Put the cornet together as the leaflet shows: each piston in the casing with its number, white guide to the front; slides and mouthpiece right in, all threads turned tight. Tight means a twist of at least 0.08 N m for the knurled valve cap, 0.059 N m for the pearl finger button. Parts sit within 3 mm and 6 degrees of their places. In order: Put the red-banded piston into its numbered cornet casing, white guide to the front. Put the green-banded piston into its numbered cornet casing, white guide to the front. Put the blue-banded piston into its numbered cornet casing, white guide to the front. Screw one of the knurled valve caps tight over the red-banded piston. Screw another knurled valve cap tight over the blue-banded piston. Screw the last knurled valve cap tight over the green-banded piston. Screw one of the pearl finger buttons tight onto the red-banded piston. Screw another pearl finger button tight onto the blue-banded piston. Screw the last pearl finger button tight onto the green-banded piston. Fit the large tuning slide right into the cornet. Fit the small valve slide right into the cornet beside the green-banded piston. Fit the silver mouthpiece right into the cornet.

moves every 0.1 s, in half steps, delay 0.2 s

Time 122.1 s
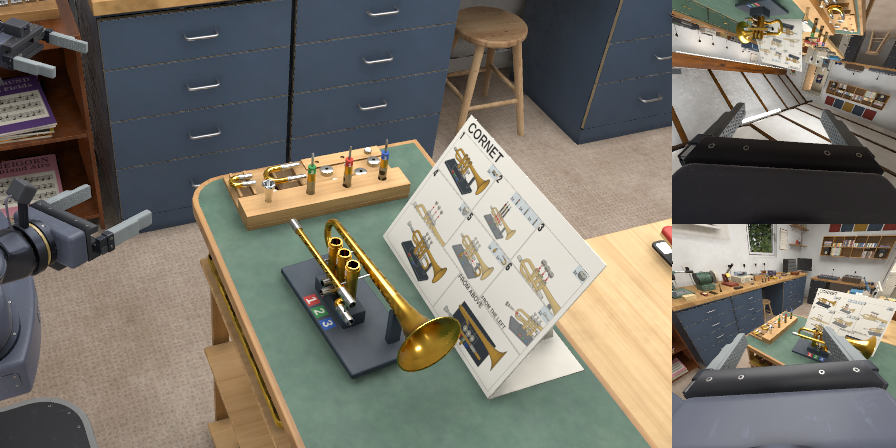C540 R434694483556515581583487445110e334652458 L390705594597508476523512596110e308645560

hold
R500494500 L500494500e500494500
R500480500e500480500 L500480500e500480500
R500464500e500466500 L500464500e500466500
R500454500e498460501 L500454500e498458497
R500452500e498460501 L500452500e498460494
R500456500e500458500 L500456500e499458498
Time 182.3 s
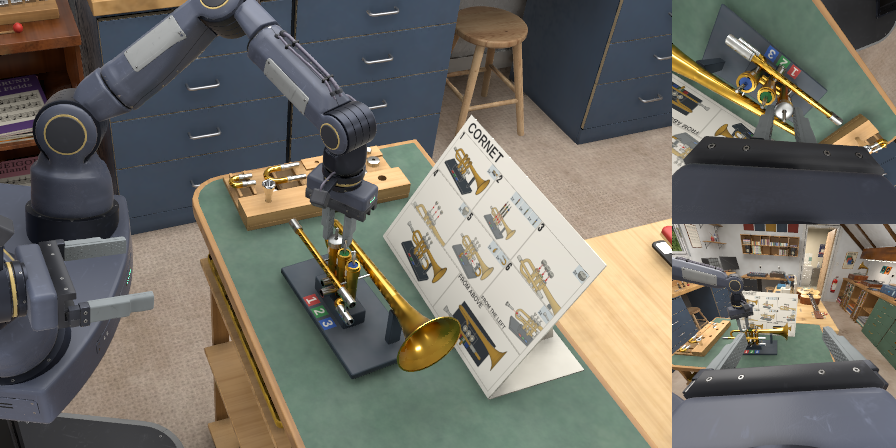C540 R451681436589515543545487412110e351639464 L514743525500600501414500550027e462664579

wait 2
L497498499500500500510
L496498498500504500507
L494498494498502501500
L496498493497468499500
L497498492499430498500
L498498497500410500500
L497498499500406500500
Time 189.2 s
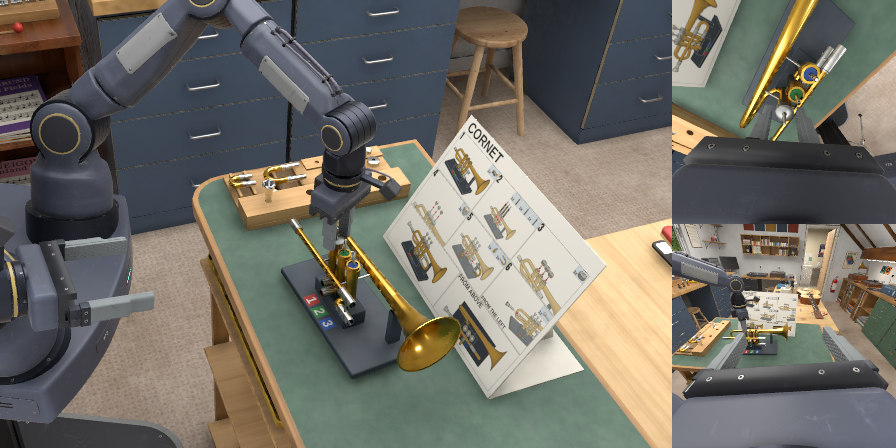C540 R451681436589515543545487412110e352639464 L514743524500600500450500413034e458657572

L498498501499448498500
L503496501501488497500
L507496500499536498500
L507498503499572498500e508514521
L504498500499586498500
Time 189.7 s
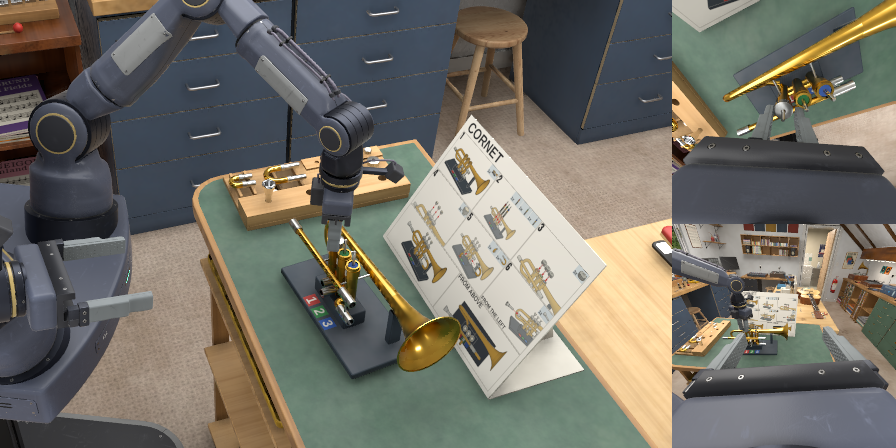C540 R451681436589515543545487412110e352639464 L513743524499600500491500400027e457654568

L504498500499592498500
L503498498498590497500
L503498498498592497500
L502498496499592498500e510520520
L502498496499594498500
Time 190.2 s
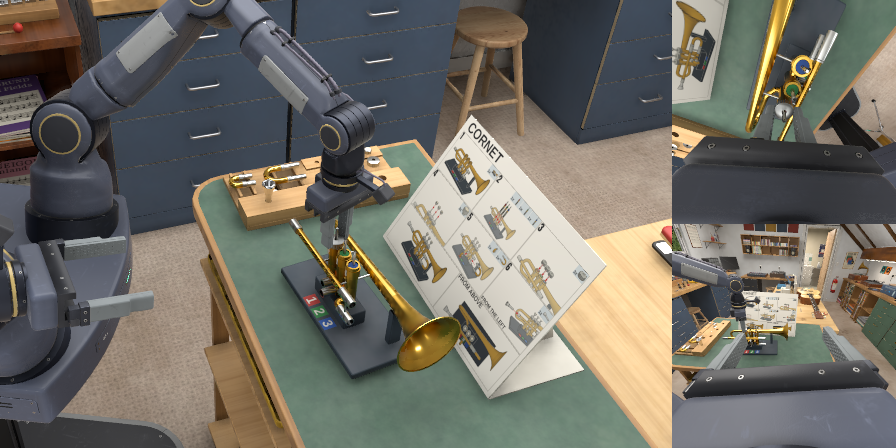C540 R451681436589515543545487412110e352639464 L513743525499600500423500436027e459657573

L501498497499592498500
L498498501500590500500
L499498503500578500500
L498498501500558500500
L498498501499532498500
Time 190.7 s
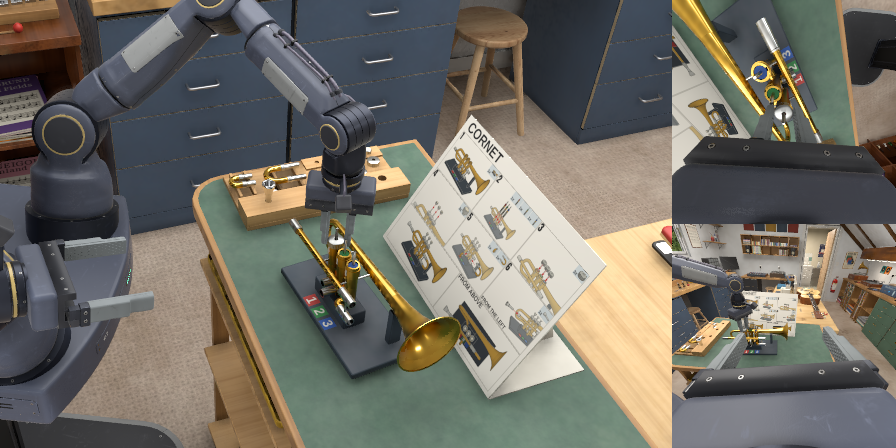C540 R451681436589515543545487412110e352640464 L514743524499600500401499515027e461662577

L499498498500512500500
hold
hold
L497498499499502498510
L497498499499502498506
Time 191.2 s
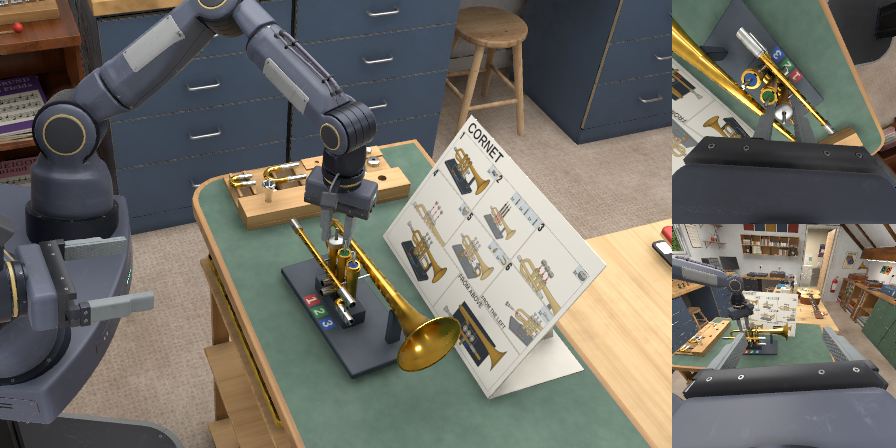C540 R451681436589515543545487412110e351640464 L514743524499600500406500534027e462663578

L498498501500500500500
hold
hold
hold
hold
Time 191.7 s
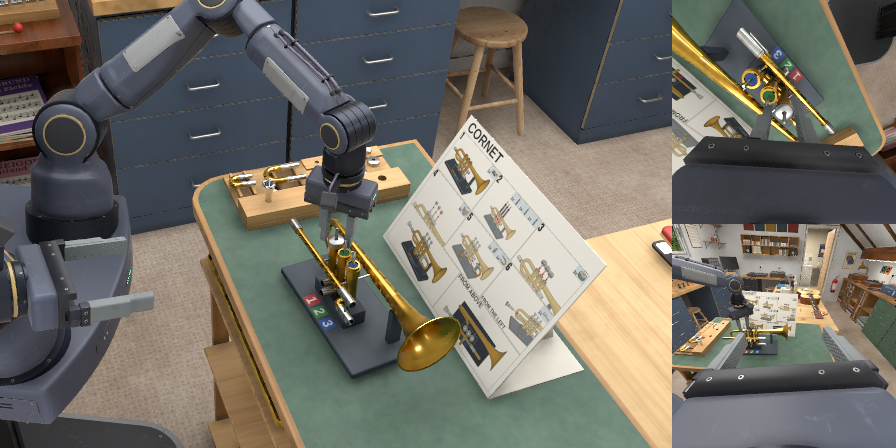C540 R451681436589515543545487412110e351640464 L514743524500600500406500534033e461663578

L497498499
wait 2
L498466501
L499432506499498498500
L504420528499490491500e466470521
L511430559498478485500e451464538
L522456595495470473500e430458554
L528478619493464462505e412456560
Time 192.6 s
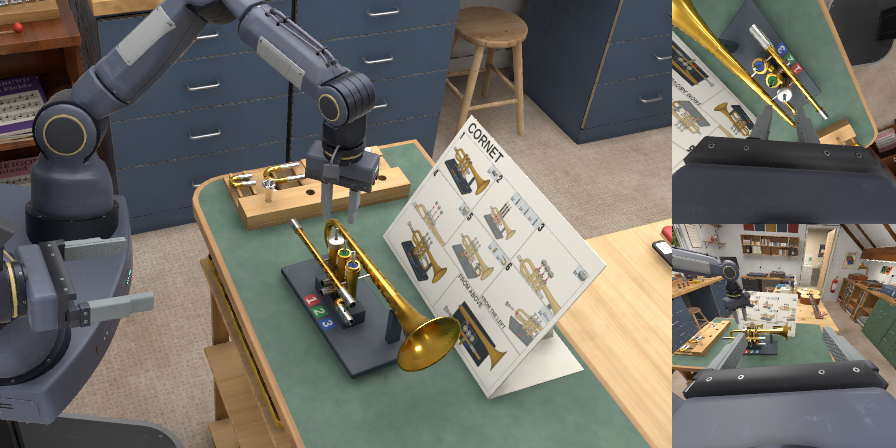C540 R451681436589515543545487412110e351639464 L515730528504600499404504529033e457658580

L528496627495460465500e421468550
L526506628495458473500
L523518627495458484500
L520524625496458493500
L520532625496456498500
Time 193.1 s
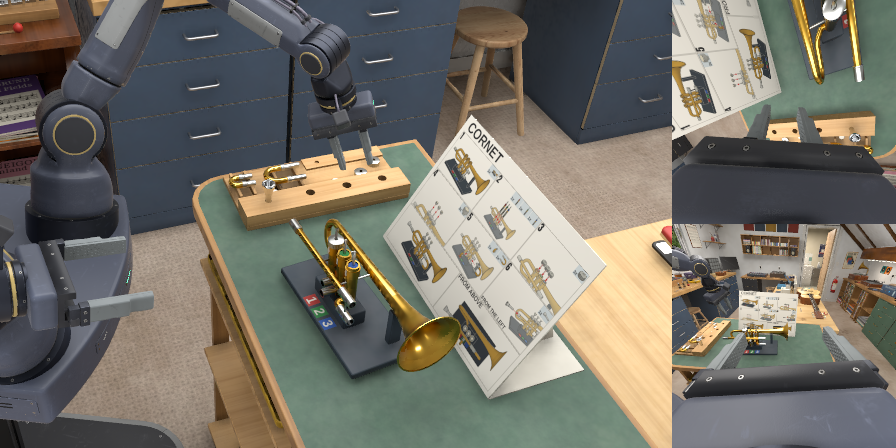C540 R451681436589515543545487412110e352639464 L522727561532595501406532493038e437649593

L519538623494456499504
L515548618493458507500
L512556613491460515500e537550533
L508568606488460529500e557574535
L505578594483462537500
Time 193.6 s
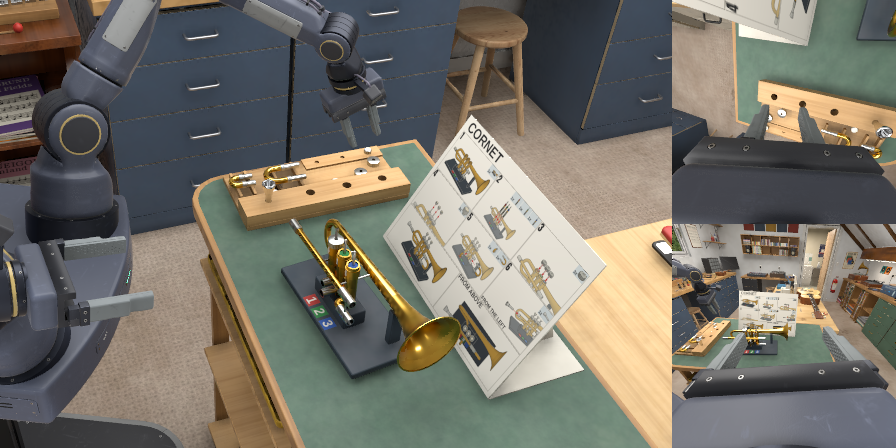C540 R451681436589515543545487412110e352639464 L527738595528596508416528453042e437653599

L502588567484468531500
L499594543491472523500
L498574520498484511500
L499548503
L499522498
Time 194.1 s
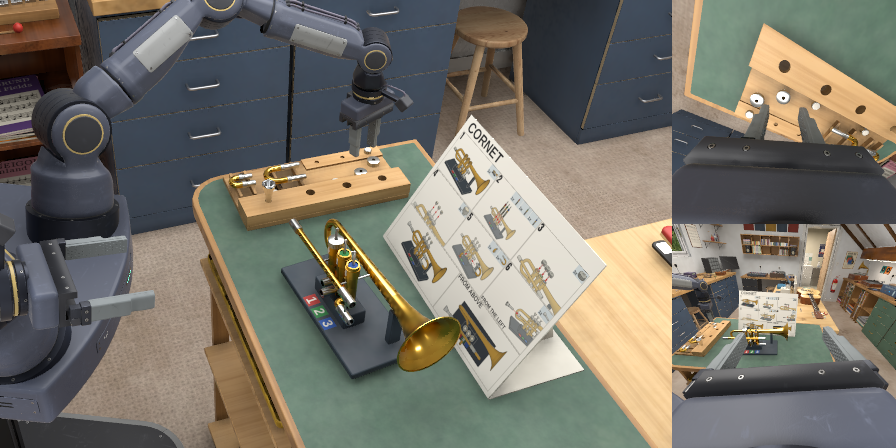C540 R451681437589515543545487412110e352639464 L528762615500600500431500428042e453676606

L499506498
hold
hold
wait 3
L498496497
hold
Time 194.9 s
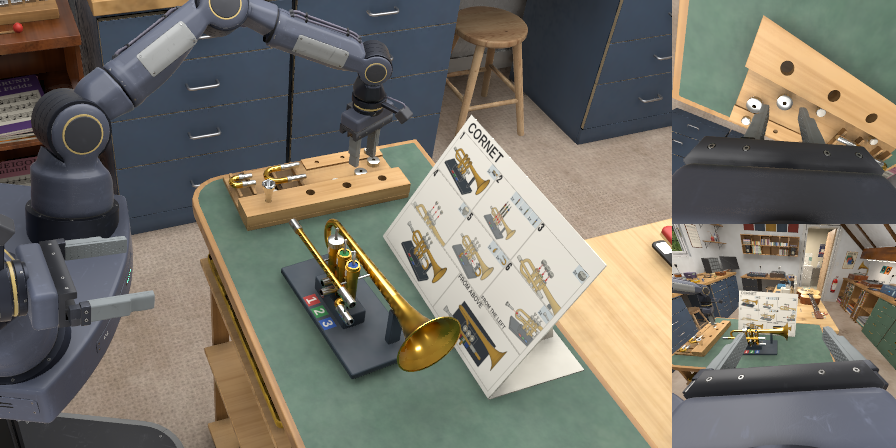C540 R451681437589515543545487412110e352639464 L528767615500600500431500427042e455680607

hold
hold
L497508499
L497520499
L497526499
L497526499
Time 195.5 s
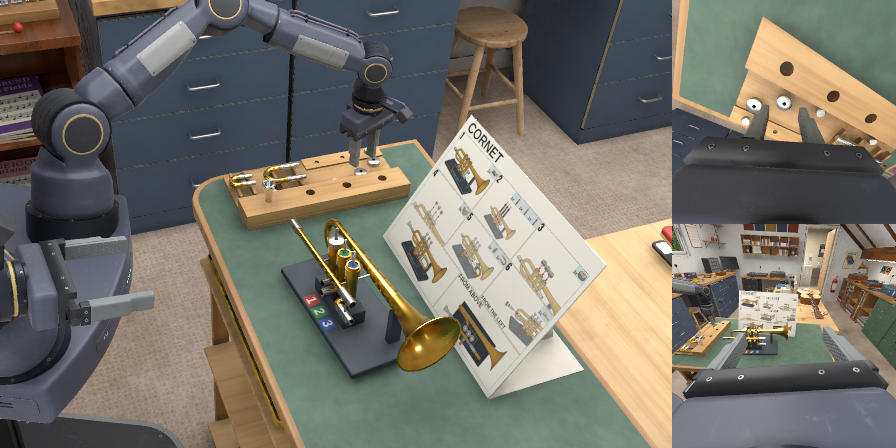C540 R451681437589515543545487412110e352639464 L528767615500600500431500427042e456680607

L497524499
L499520498
L499512498
L497506499
hold
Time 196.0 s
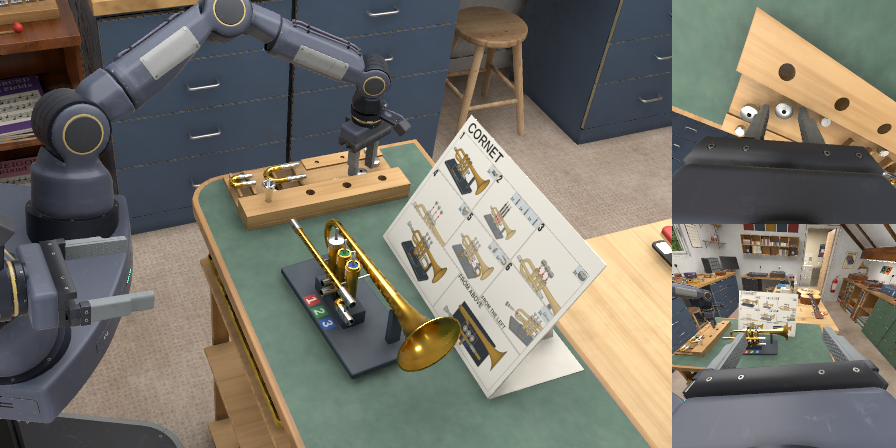C540 R451681437589515543545487412110e352639464 L528774615500600500431500427042e457684607

hold
L499498498500500500475
hold
hold
hold
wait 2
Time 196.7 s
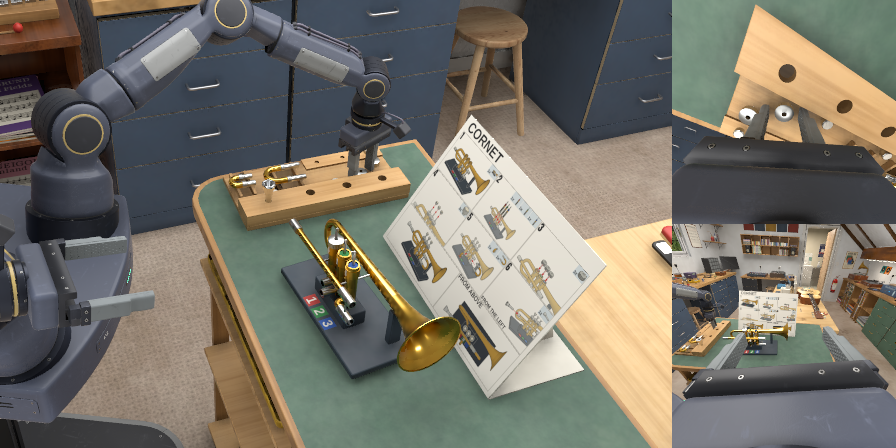C540 R451681437589515543545487412110e352639464 L528776615500600500431500427040e457684607

hold
hold
L497464499
L498430497499498498500
L497404481502492492500e469440496
L500396462505486482500
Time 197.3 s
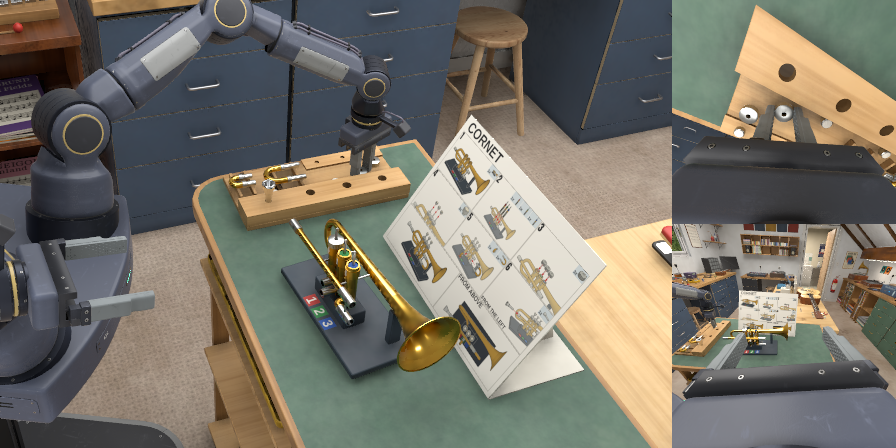C540 R451681437589515543545487412110e352639464 L528773615500600500431500427027e457683607

L501396438508484471500
L500406417508482464500
L497416402504480465500
L497424391497480469500
L495436387491482482500
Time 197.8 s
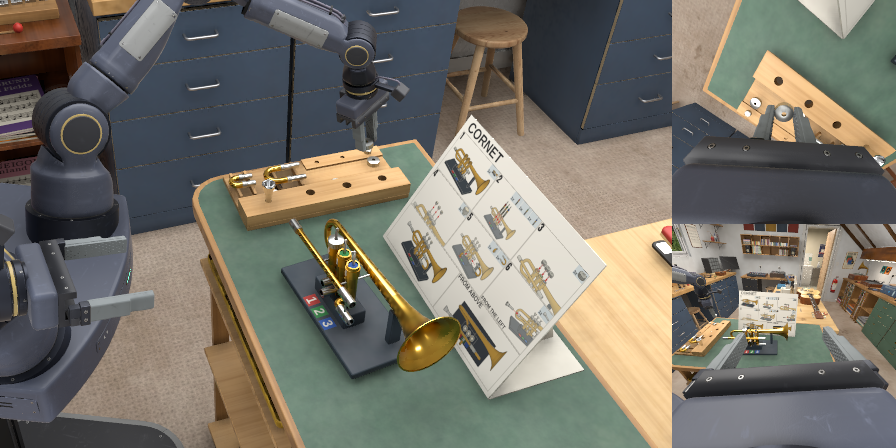C540 R451681437589515543545487412110e352639464 L529747603520598507443517420027e444661602

L494442381486480492500
L490450379483480499500e499482468
L488456375483480499500e505488471
L488462373484480501500
L489468374483482503500
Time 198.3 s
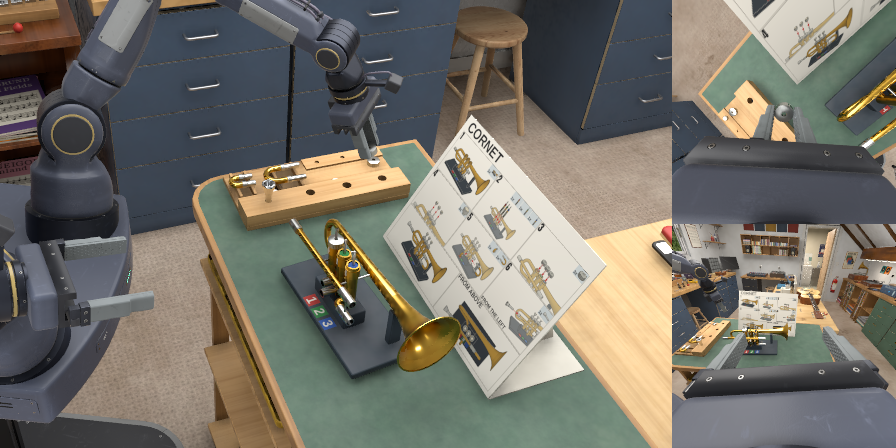C540 R451681436589515543545487412110e352639464 L528730571534594504462518409027e438648591

L487474371485480514500
L484482373488480526500
L481492372494482535500
L480504378499482536500
L483526390502482529500
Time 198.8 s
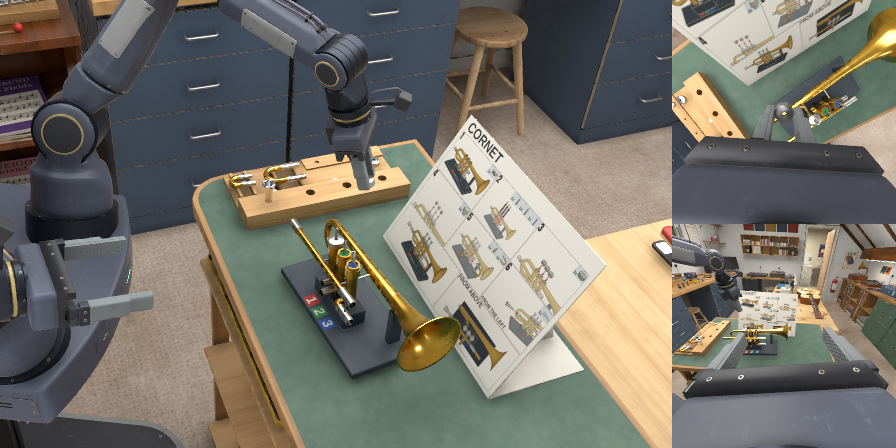C540 R451681436589515543545487412110e351639464 L525722536523597497480502402027e446648578

L485546413504486521500
L490552450502492511500
L495544484501496502500e518520491
L498524501
hold
